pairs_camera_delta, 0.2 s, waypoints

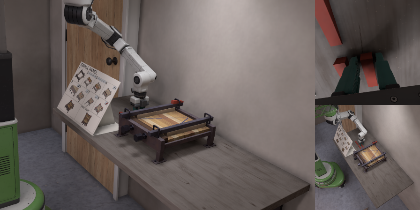R -107 69 2140, -9 93 35, 79 -15 60, 31. Base. Camera 842, 8 -93 -35

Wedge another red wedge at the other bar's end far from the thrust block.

position x=+0 y=+3 z=+1 rotation rx=+0.0 ry=+0.0 rz=-0.1 | base forward=+0 left=+0 turn_left=+0.0
